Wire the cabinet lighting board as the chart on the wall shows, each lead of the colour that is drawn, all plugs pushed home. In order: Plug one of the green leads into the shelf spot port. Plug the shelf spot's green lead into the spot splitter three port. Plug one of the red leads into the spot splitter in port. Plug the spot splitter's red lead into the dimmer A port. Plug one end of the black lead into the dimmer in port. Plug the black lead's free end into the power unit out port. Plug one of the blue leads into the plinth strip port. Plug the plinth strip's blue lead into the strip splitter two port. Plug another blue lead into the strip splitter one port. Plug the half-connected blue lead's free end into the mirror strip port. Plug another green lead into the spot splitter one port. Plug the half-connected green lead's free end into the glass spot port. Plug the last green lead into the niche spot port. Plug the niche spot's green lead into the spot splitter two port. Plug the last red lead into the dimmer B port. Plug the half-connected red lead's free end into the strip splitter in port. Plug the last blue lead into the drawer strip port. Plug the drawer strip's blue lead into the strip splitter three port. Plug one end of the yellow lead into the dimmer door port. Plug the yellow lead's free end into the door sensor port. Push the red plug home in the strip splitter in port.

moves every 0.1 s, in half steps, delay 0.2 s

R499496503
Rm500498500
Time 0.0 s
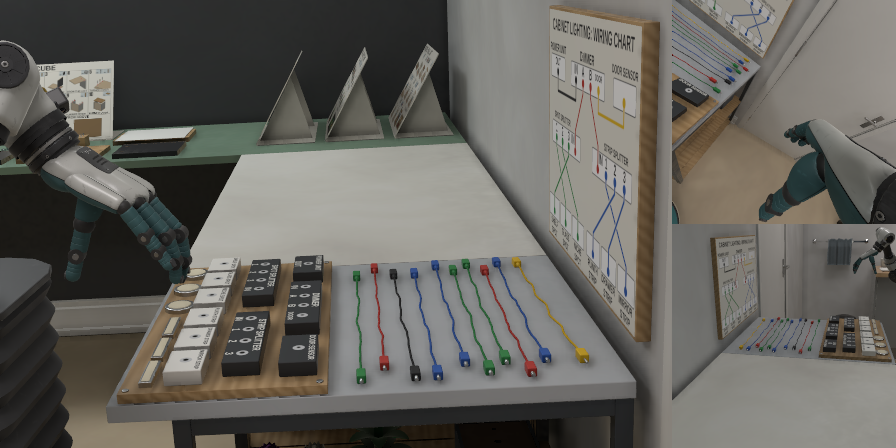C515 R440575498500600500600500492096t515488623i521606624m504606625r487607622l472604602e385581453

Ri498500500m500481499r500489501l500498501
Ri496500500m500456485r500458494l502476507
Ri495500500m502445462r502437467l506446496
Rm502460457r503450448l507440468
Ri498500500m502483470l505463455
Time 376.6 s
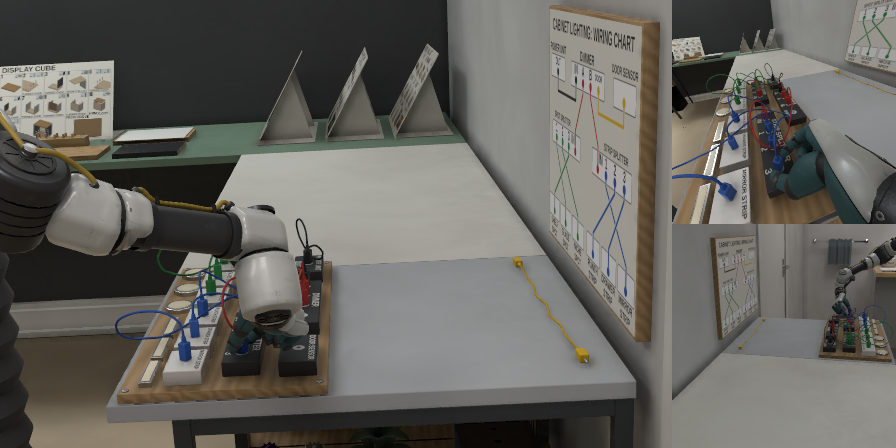C515 R461623565447575540557496582013t517528624i515567625m507545566r490540559l478541553e414550490

R524440485499498498500m500500505r500500502l500500503
R535406490496492495500r500500502l500500502
R539384503492486490500m500500502r500500502
R556380520487480481500m499500501r500500502
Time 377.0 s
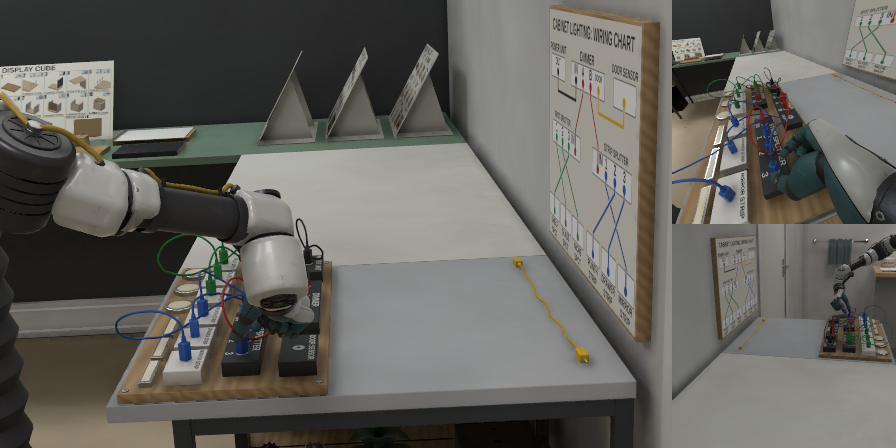C515 R464617562447575540556496583012t516528624i515566625m507543572r490540563l478540558e417545488

R577394532484480472500r500500502
R595426541486486460500
R601456539488496455500
R598486537491504452500
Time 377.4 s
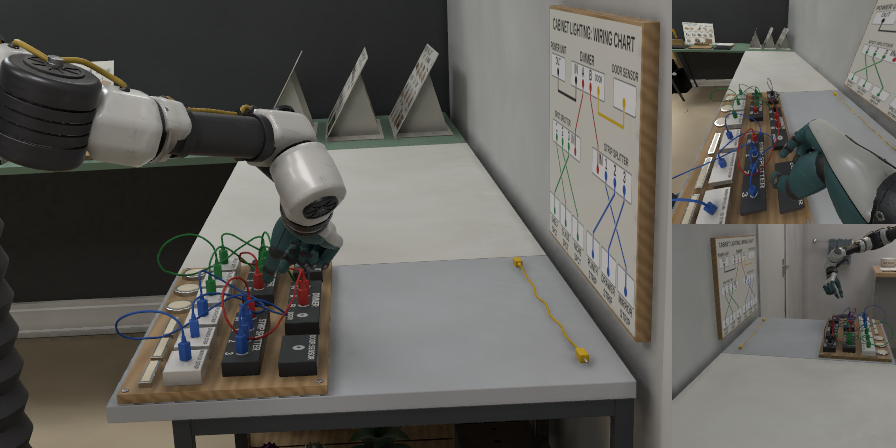C515 R477596565455585527545496589012t516528624i515566625m506543574r490540566l478539559e425530488

R593506535492510454500
R584534534493512456500
R575554531492514460500
R563572527490512467500
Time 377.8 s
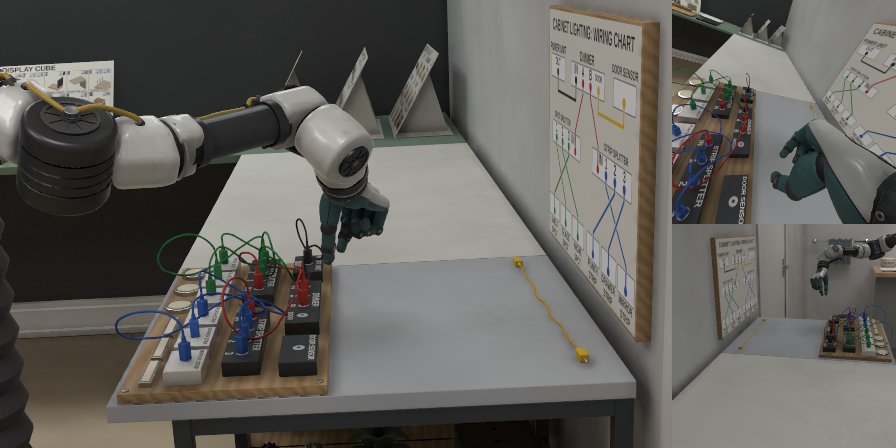C515 R497594572482596522545488589012t516528624i515566625m506543574r490540566l478539559e427543498

R550572522491508474500
R531552515494504483500
R511524507
hold
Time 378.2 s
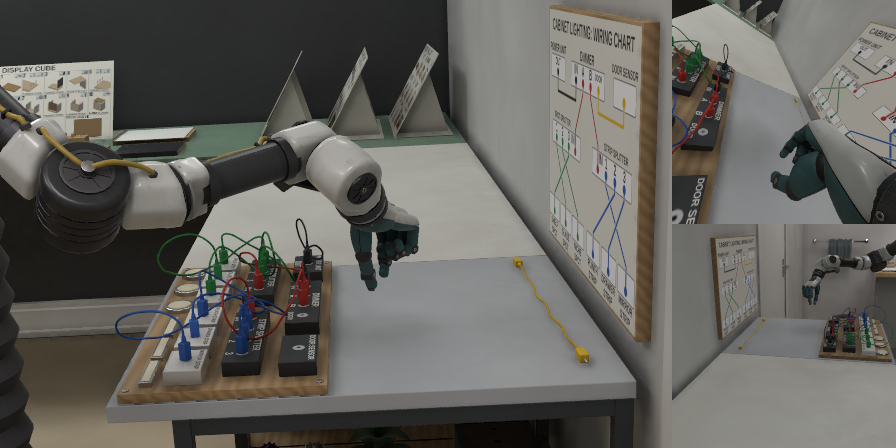C515 R510607576503598517548484586012t516528624i515566625m506543574r490540566l478539559e425557513

hold
hold
hold
hold
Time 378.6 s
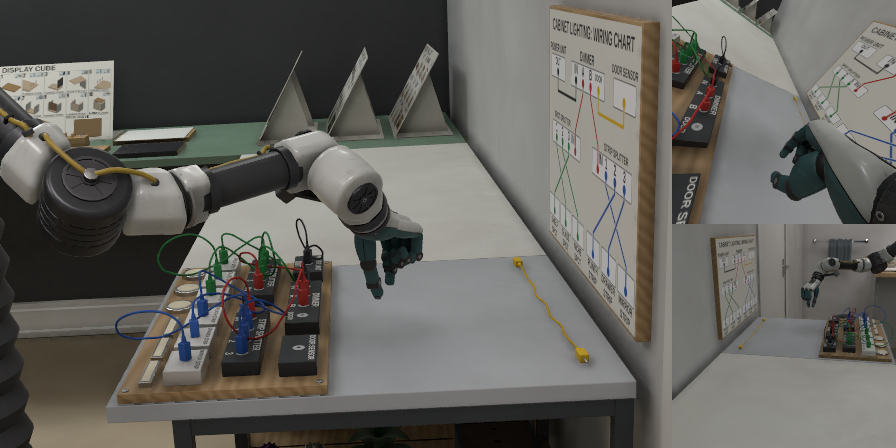C515 R510609576505598517548483586012t516528624i515566625m506543574r490540566l478539559e425560516

R496498501
hold
R496498501
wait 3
B501500503
B506498513
B512497527
